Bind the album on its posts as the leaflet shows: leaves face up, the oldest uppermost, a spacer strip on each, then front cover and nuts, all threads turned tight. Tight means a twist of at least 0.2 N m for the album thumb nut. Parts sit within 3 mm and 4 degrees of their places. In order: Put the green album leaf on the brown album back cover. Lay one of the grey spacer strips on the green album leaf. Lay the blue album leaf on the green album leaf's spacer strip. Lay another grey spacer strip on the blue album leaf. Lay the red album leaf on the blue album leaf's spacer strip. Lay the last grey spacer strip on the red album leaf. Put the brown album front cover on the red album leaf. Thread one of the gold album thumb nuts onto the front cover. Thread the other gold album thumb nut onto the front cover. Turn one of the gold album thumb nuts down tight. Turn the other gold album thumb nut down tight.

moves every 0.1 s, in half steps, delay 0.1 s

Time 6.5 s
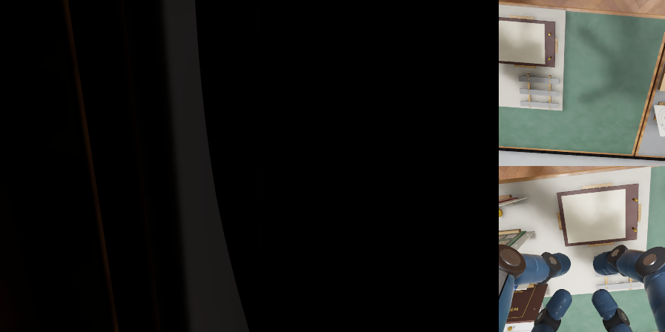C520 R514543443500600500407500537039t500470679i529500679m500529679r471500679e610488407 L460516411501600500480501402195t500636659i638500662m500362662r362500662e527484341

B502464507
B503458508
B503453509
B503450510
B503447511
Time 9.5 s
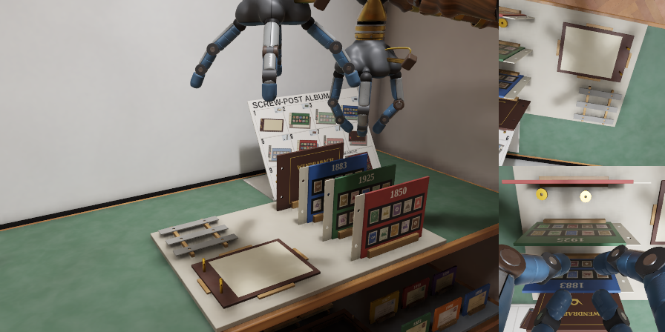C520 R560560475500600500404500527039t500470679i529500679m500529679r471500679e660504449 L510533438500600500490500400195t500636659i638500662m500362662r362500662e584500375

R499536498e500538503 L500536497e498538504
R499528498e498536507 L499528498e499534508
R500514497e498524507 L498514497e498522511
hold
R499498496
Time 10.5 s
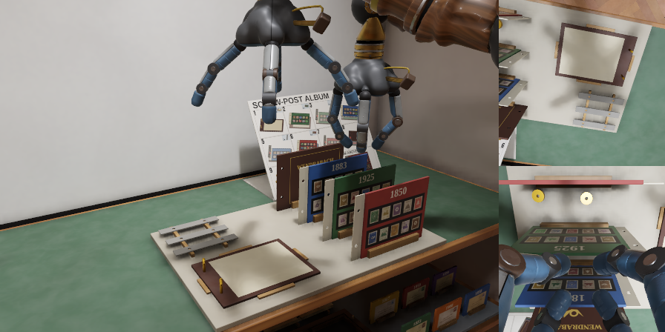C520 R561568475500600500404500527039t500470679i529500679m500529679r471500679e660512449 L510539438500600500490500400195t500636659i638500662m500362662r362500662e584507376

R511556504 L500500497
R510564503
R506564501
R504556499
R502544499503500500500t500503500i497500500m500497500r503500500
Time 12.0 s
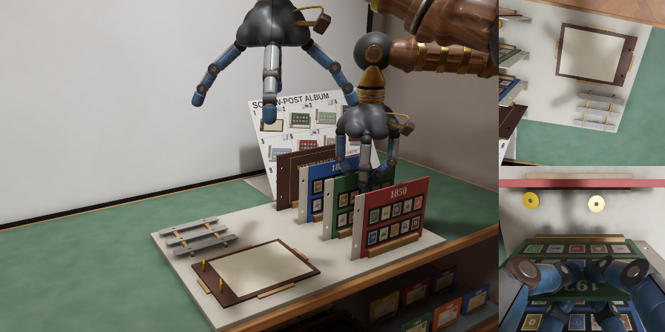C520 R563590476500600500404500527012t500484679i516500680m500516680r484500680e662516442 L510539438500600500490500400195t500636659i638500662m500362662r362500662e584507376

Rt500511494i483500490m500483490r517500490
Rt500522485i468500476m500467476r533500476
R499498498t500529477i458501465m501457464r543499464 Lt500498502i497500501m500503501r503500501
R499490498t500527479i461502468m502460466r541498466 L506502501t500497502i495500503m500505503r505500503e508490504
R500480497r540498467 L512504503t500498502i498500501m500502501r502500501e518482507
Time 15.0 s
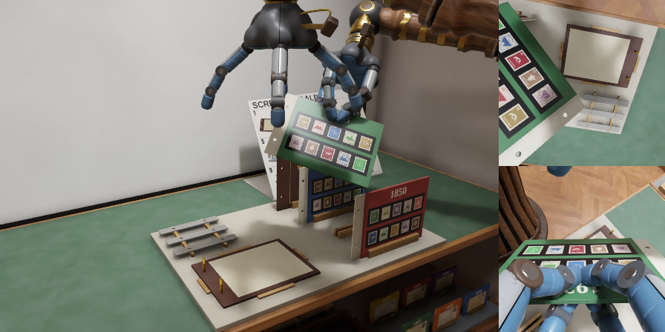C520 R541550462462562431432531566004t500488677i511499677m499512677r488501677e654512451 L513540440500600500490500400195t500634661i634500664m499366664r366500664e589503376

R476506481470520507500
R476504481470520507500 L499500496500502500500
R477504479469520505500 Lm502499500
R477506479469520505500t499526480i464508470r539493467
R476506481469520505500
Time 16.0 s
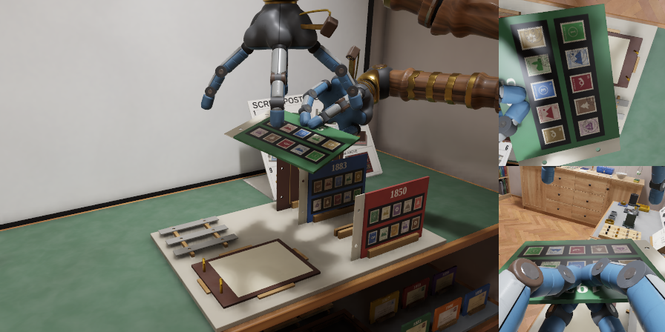C520 R527552452430514430452563561004t500488677i511499677m499512677r488501677e646530424 L513540439500600500490500401195t500634661i634500664m500365663r366500664e589503376

R479506481474518505500t499526480i464510471
R484504485480514503500t499526480m505461468
R491500487487508502500t499526480r539491467
R494500492494504502500t499526480
Rt498526480
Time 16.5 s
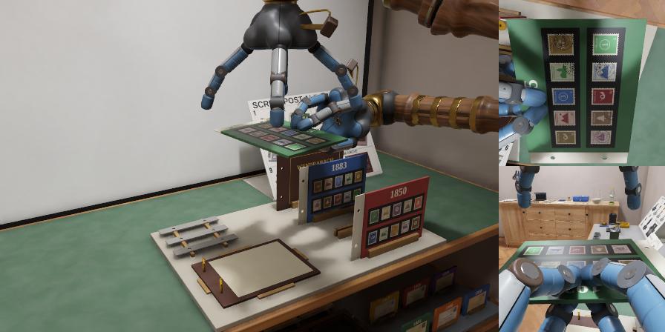C520 R523553450422500437456571555004t500488677i511499677m499512677r488501677e642534414 L513540439500600500490500401195t500634661i634500664m500365663r366500664e589503376

Rt498526480
Rt498526480i464511471
Rt498526480
Rt498526480r539490467 L500506497e505492504
Rt498526480 L502518499501500502500e514486502
Rt498526480 L501532502e523482501
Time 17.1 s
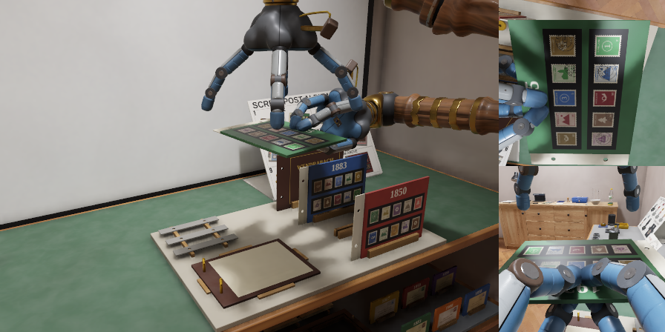C520 R523553450422500437456571555004t500488677i511499677m499512677r488501677e642534414 L513542440500600500490500401195t500634661i634500664m500365663r366500664e591501376

Rt498526480 L502540503501500504500e526478501
Rt498526480 L503540500e527474503
Rt498526480i464512471 L502534499t500497503i497500502m500502501r503500502e524472505
Rt498526480 L500522497501500502500t500491507i491500505m500508504r509500505e512484503
Rt498526480m506461467 L500512497t500488510i487500508m500512507r513500508e503496500
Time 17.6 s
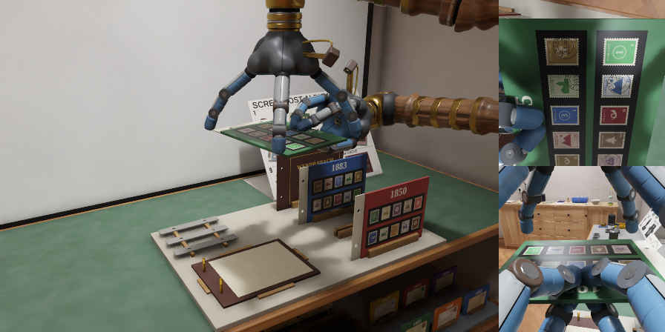C520 R523553450422500437456571555004t500488677i511499677m499512677r488501677e642534414 L514552441498600501490501401195t500629666i629500666m500369666r371500666e597495377

Rt498526480r539489467 Lt500488509i489500507m500511507r511500507
Rt498526480 Lt500490507i489500507m500510506r511500507
Rt498526480 Lt500491506i489500507m500512507r511500507
Rt498526480i464513471 Lt500502498i499500500m500502501r501500500
Rt498526480 Lt500500499i497500501m500505502r503500501
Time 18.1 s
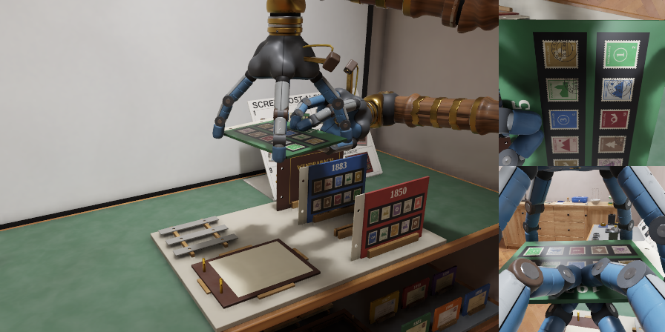C520 R523553450422500437456571555004t500488677i511499677m499512677r488501677e642534414 L514553441498600501490501401195t500619674i618500674m500382673r382500674e597495376

Rt498526480 Lt500496500i492500502m500508503r508500502
Rt498526480 Lt500493502i489500504m500511504r511499504
Rt498526480 Lt500491504i488500505m500512505r512499505
Rt498521485i470506478m503469477r533495475 Li489501505
R500498497t500507495i490504494m502489493r512496493 Lt500492504m499510504
Rt500499500i501500500m500501500r499500500 Li490502504r511498504
Rt500499500
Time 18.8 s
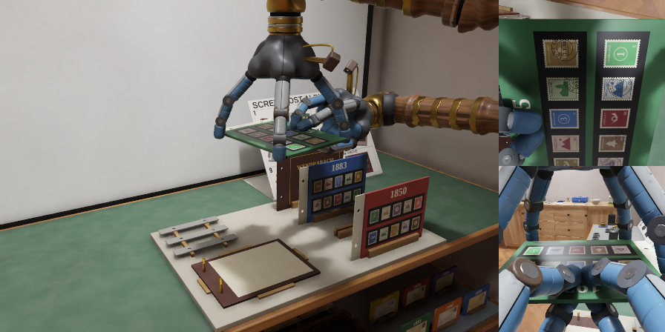C520 R523553450422500437456571555008t500486677i512498677m498514678r486502678e642534414 L514553441498600501490501401195t500618674i615499675m501385675r384501674e597495376

Rt500499500i502501500m501501500r499500500 Li490503504m498510504
Rt500498499m501501499r499499499
R502498499t500494500i507501500m501506500r494499500
R512498506t500490501i511501501m502509500r491498500
R526498518t500493502i511501501m502511501r489497501 L498500497r510497504
R546498536i506501501m501506501r494498501
R564498550i502501501m500502501r498500501 L500500497
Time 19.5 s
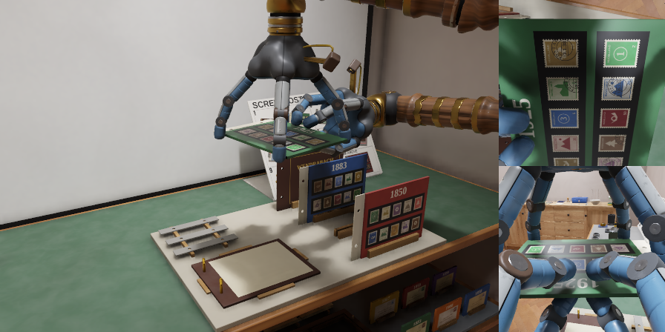C520 R529553455422500437456571555028t500477679i524500678m500525678r475500678e644533416 L513553441498600501490501401195t500618674i615499675m501385675r384501674e597496376

R572498557503498500500 L500510497500492500500
R566500556506496498500 L498524497500480500500t500492503i490504504r510497504
R547502547515490497500r501500500e528466571 L496542498500464500500
R529502536524484495500 L496560498502452499500
R514502529532478493500 L496570501502446499500
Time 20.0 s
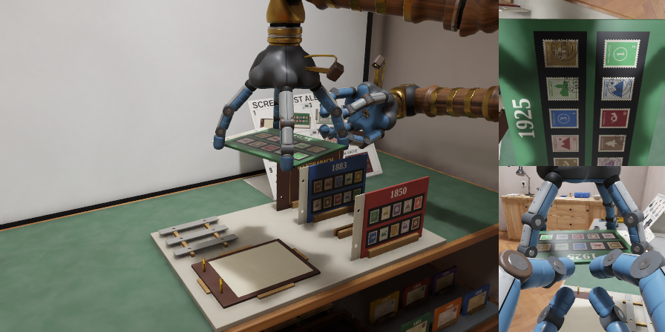C520 R544554468426506434454567558028t500476679i524500679m500524679r476500679e651526430 L513560441498600500510500400195t500618674i616500675m502385675r384501674e597494377

R505504524537476493500 L494574499500442500500e500486517
R503506520537476493500 L496574498500440500500t501492503m496510503r509497503e497484520
R503506520537476493500 L498572497502440499500e494488519
R503504520538476492500 L496572498503442500500e490492520
R501504519538476492500 L497574500501442502500
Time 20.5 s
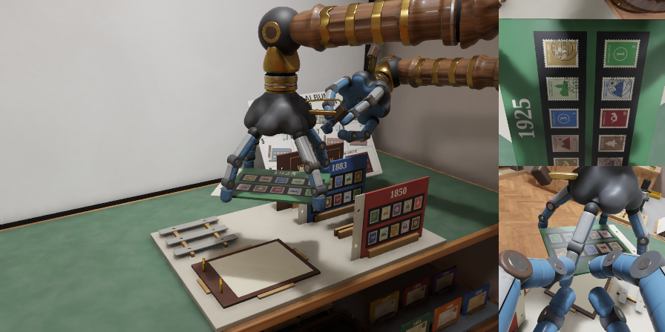C520 R547557475445538425442547567028t500476679i524500679m500524679r476500679e651515448 L512584441499600499566500425195t500618674i615500675m501385674r383501674e596491382

R501504519538476492500 L497574500500440500500
R503504518537476493500 L496574498500442500500t501491503i490505503
R504506519538476494500 L496568498503450500500
R501504519540476493500 L497562500503460500500
R503504518538476492500 L498550497500474500500
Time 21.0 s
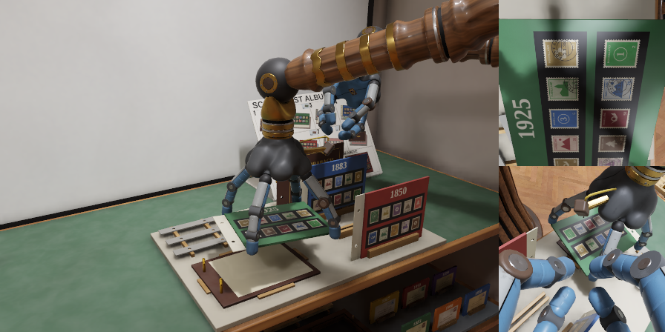C520 R548560481463564432430529566028t500476679i524500679m500524679r476500679e650506458 L511602442499600499593500464195t500617674i615500675m501385674r384501674e590491388

R503506518537476493500e498464534 L499536496500488500500
R502506516535478494500 L499522496503496500500
R502504516534480492500 L499512498
R501502512525484494500 L500506497
R501500504518488497500 L500502497500500500500
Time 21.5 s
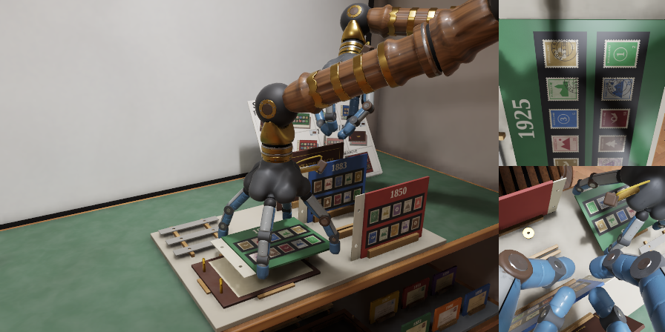C520 R550562487482586452418514556028t500476679i524500679m500524679r476500679e650499464 L511610442500600499596500472195t500617674i615500675m501385674r384501674e588494388

hold
hold
R499500498 Lt501491503i490506503m496510504
L499500498t501491503
Lt501491504
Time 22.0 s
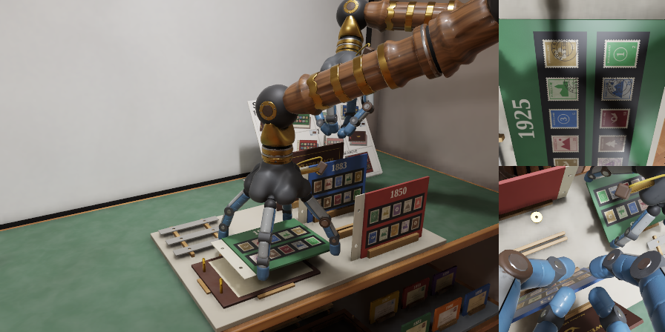C520 R550563488483588455417512554028t500476679i524500679m500524679r476500679e650499465 L511610442499600499596500473195t500617674i615500675m501384674r384501674e588494388

L492498493t501491504i490506504
L487498489t501491504r508497504
L475500483t501491503r508497503e486502511
L469502481t501491503
L469502481t501491503
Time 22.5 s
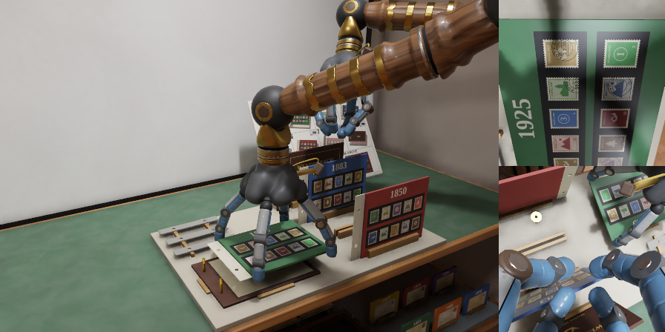C520 R550563488483588455417512554028t500476679i524500679m500524679r476500679e650499465 L508611440499600499596500472195t500618674i615500675m501385674r383501674e586494389

L473502483t502491504
L482500486t502491504
L491500492t502491504
L496504495t502490503
L498508497t502490503m495510504
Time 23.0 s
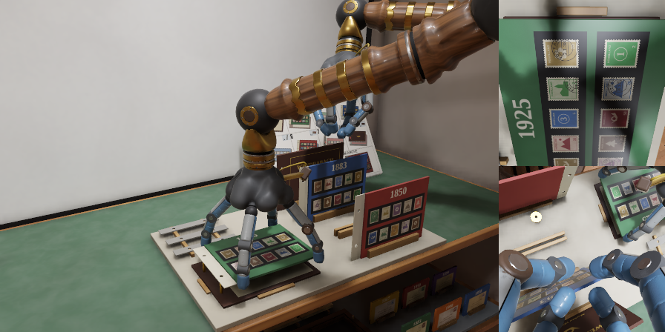C520 R550563488483588455417512554028t500476679i524500679m500524679r476500679e650499465 L502612437500600499596500473195t500618674i615500675m501385674r383501674e584496389

L499512498t502491503
L499516498t502491503
L500520497t502491504
L500520497t502491504
L499516498t502491504m496510504
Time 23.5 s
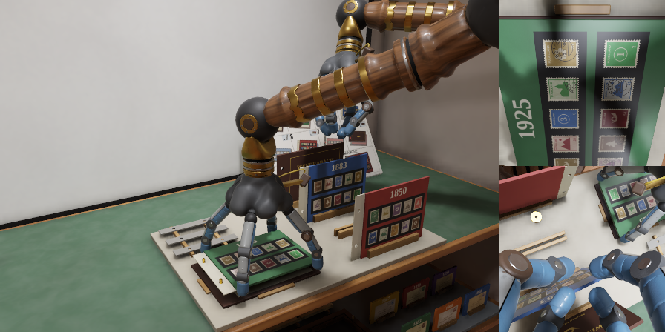C520 R550563488483588455417512554028t500476679i524500679m500524679r476500679e650499465 L502617437499600499596500473195t500618674i615500675m500384675r383501674e582498389

L499512498t502490503
Lt502490503
Lt502490503i490507503
Lt502491503
Lt502491503r508496503
Lt501493503i492504503m497508503r506497503
L500500497t500498501i497502501m499502501r502499501
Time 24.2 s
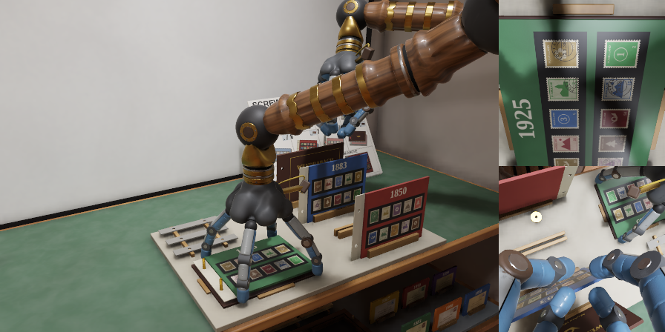C520 R550563488483588455417512554028t500476679i524500679m500524679r476500679e650499465 L502619437500600499596500473195t500618673i616500675m501384675r383501674e581499388

R500498497502500499500 Lt500501500i501500500m500499500r499500500
R499498498504498499500 L499500496t500501499i502500499m500498499r499500499
R500500500509494498500 Lt500502498m500498498r498500498
R501502504518488497500 L499490498t500502498i502501498m499498498r497500498
R502502509524484495500 L499476498t500506495i506501495m499494495r493499495
R501504512528482494500 L499458498t500507495i509501494m499492495r493499495
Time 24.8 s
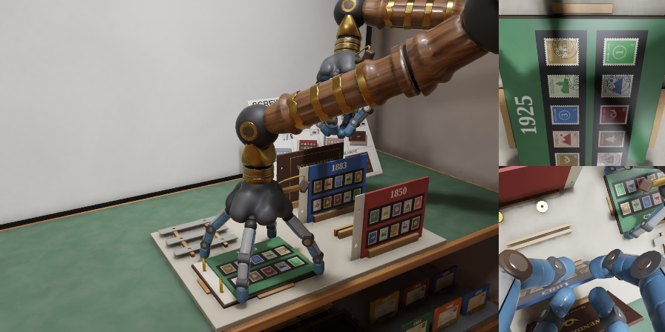C520 R550564490489593464413508549028t500476679i524500679m500524679r476500679e651497466 L502617437499600499596500473195t500622670i619500672m501381672r379501671e582498388

R502504513529482496500 L497444500t500497504i501500501m499500501r501499502
R504504512529482496500 L492446503t500488509i492500506m500508506r509500507
R504506512530482493500e502478516 L486458508t500486509m500511507
R501506512530482493500 L478476514t500487506i488500507m500512507r513500507
R500504510526484495500 L470492517t500492503i489500504m500511504r514500504e469496528
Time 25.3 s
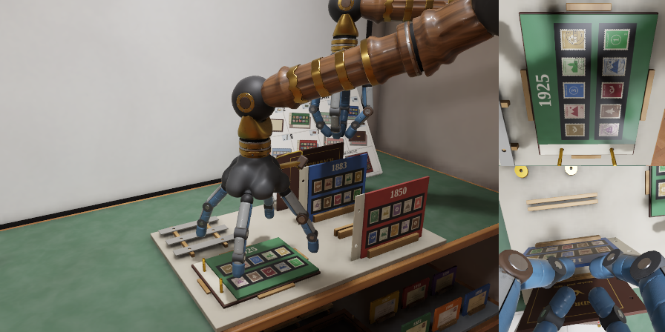C520 R551566495498599490406501534028t500476679i524500679m500524679r476500679e652492470 L500605439499600499596500472195t500612677i614500676m500386676r385500676e583494391

R502502506519488496500 L469498518i490500503m500510503r513500503
R502502503513492498500 L471498519502500499500t500497500i490500501m500510501r510500501
L472498516t500497500i488500500m500512500r511500500
L470498517t500495500i488500500m500512500r511500500
L471498519t500492500i488500500m500511500r511500500
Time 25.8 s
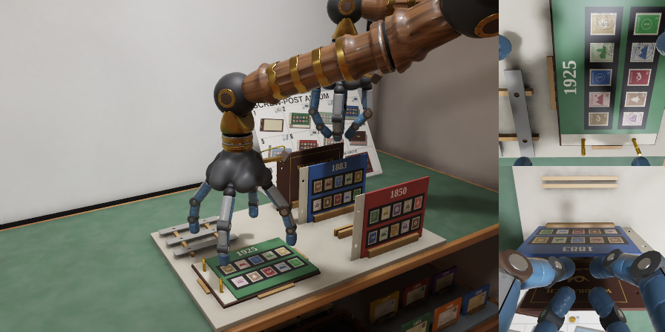C520 R552567497500600500404500528028t500476679i524500679m500524679r476500679e653491470 L491605445500600499596500472177t500602679i595500679m500406679r406500679e575494397

L470498517t500490500i488500500m500512500r511500500
L470498517t500491500i487500500m500512500r512500500
R499498498 L471498519t500491500i488500500m500512500r512500500
L471498519t500491500i487500500m500512500r512500500
L470500517t500491500i487500500m500512500r512500500
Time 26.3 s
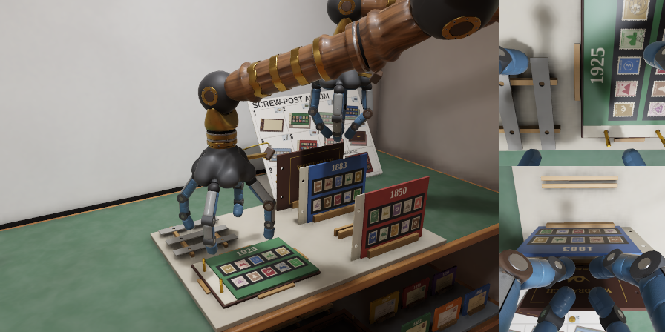C520 R552567497500600500404500528028t500476679i524500679m500524679r476500679e653491470 L483605451500600499596499472144t500587679i576500679m500423679r423500679e567495401

L470498517t500491500i488500500m500512500r512500500
L470498517503500500500t500490500i488500500m500512500r512500500
L470498517t500490500i488500500m500512500r512500500e464494519
L473500517t500490500i488500500m500512500r512500500
L476500515t500490500i488500500m500512500r512500500
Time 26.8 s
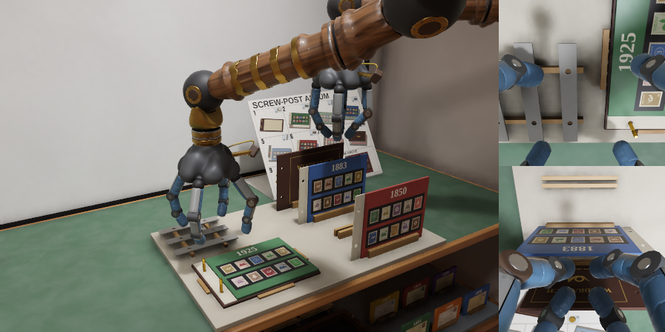C520 R552567497500600500404500528028t500476679i524500679m500524679r476500679e653491470 L475605457500600500596500472112t500572679i559500679m500441679r441500679e558494406

L482500509t500489500i488500500m500512500r512500500
L491502504t500488500i488500500m500512500r512500500
L497506500t500488500i488500500m500512500r512500500
L500506497t500487500i488500500m500512500r513500500
L499506496t500487500i489500500m500511500r511500500
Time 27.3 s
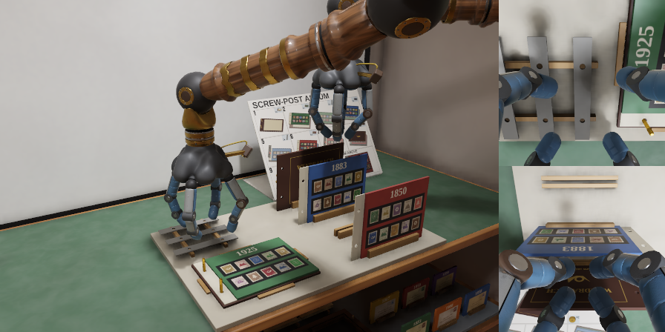C520 R552567497500600500404500528028t500476679i524500679m500524679r476500679e653491470 L473606458500600500596500473079t500556679i543500679m500456679r457500679e555495406

L499504498t500487500i495500500m500506500r506500500
L499502498t500487500i496500500m500504500r504500500
L500500497t500497499m500502499r503500499
Lt500497499i493500498m500508498r507500498
Lt500497500i499500500m500501500r501500500
